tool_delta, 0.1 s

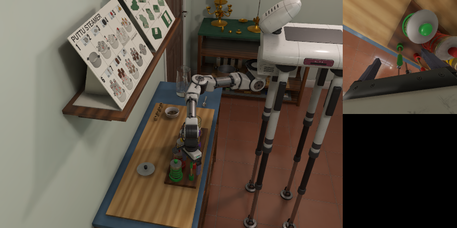R 74 1196 1151, 1 100 0, -54 1 84, 110. Base. Camera 2113, -1 60 80, 100 2 0

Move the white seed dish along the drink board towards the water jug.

R500500484500500500500 B500500500
